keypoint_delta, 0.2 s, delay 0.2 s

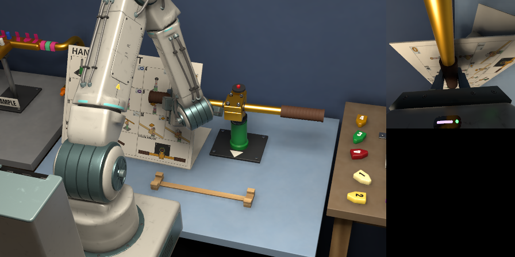R -116 888 1236, -32 42 85, -14 87 -48, 29. Base. Camera 1860, -4 63 78, 100 6 0

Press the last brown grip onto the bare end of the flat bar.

R499499500504529487513478514 B500500497
